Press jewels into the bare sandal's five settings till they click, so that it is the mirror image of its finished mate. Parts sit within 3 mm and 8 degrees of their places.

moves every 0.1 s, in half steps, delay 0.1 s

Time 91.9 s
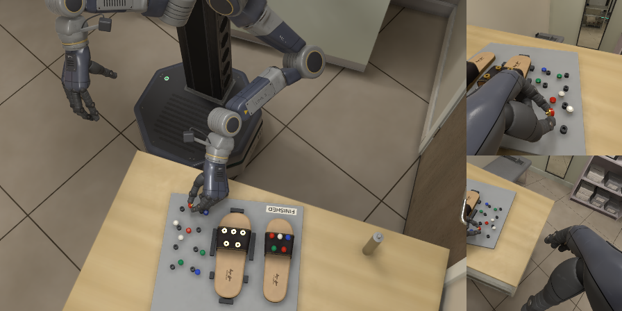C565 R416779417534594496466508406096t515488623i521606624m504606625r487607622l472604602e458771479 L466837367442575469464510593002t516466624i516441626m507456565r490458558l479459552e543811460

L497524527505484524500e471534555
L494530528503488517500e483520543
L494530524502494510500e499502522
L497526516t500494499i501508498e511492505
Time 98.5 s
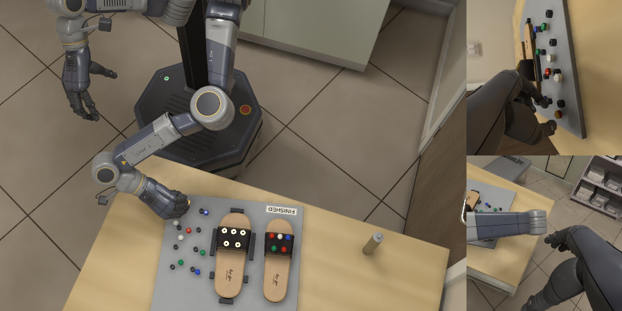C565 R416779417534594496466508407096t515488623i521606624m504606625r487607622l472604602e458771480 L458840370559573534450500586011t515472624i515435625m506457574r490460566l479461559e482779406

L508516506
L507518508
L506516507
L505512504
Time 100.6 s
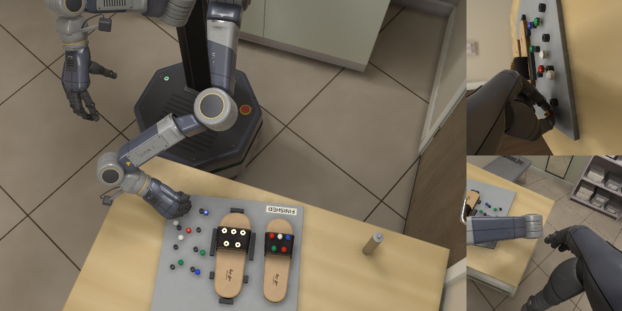C565 R415779417534594496466508407096t515488623i521606624m504606625r487607622l472604602e458771480 L460843370558574534450500587001t515465624i516441626m507456570r490460562l479460556e484781407

L505478504484500526500t501493498i501507498m500500497r500500497l500500498e559486491
L506480507482500529500t501492498m500500497r500499498l500500498
L504482506482500529500l500499498
L505486504482500529500m500499498
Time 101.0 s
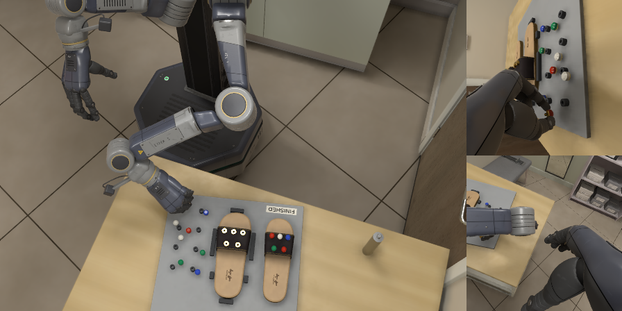C565 R416779417534594496466508407096t515488623i521606624m504606625r487607622l472604602e458771479 L460839371540589523450500587002t515465625i516441626m507456566r490459559l479460553e499778405

L505488504483500532500r499499499
L506488507483500532500
L506486507482500529500t502493498
L506488507482500529500e559506520
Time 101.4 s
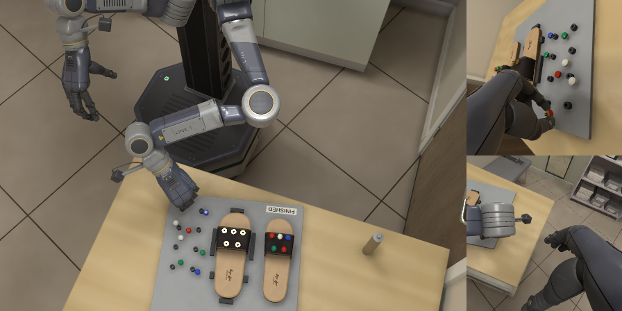C565 R416779417534594496466508406096t515488623i521606624m504606625r487607622l472604602e458771479 L460837371521597512450500587002t515465625i516441626m507455565r490459558l478459552e510780408

L506490505482500529500
L508492506482500529500
L507492508484500530500
L509494509484500530500
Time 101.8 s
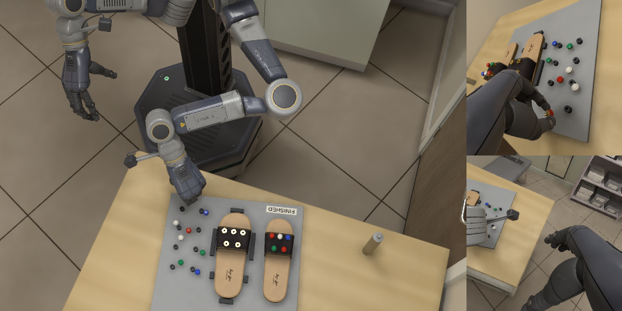C565 R416779417534594496466508406096t515488623i521606624m504606625r487607622l472604602e458771479 L461835371498600498450500587002t516465625i516441626m507455565r490459558l478459552e523783413

L509498509482500531500
L509502509482500531500e553526552
L509506509482500529500e550526555
L507508508482500529500e545532562
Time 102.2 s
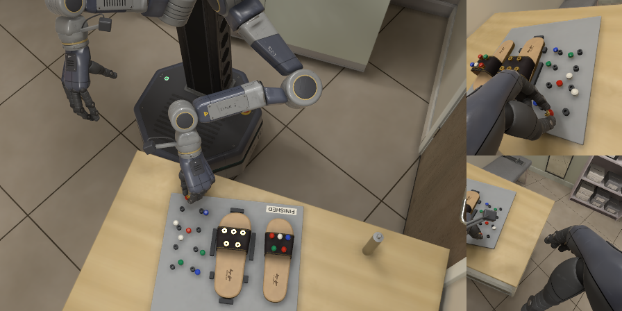C565 R416779417534594496466508406096t515488623i521606624m504606625r487607622l472604602e458771479 L463836372472595484450500587002t516465625i516441626m507455565r490459558l478459552e539790427

L506510505482500531500e540534566
L506510505482500531500
L506510507484500530500
L506512507484500530500
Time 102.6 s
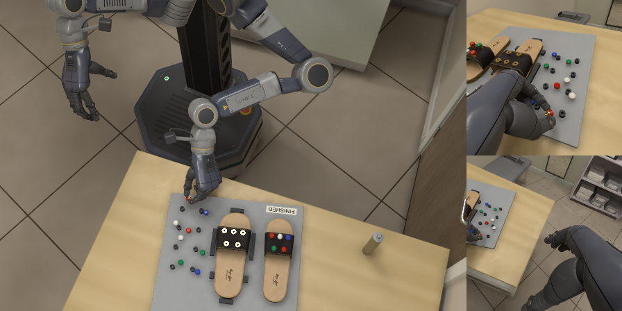C565 R416779417534594496466508407096t515488623i521606624m504606625r487607622l472604602e458771479 L463837372453584473450500587002t516465625i516441626m507455565r490459558l478459552e545796439

L506514505482500531500
L505516504482500531500e508536580
L502518505483500528500
L502522505490500517500
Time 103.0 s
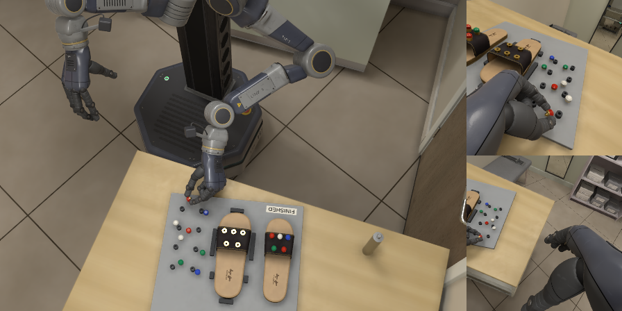C565 R416779417534594496466508406096t515488623i521606624m504606625r487607622l472604602e458771479 L464841373434565462450500587002t516465625i516441626m507455565r490459558l478459552e548806460

L501524503497500507500
L499514502
L499504502
hold
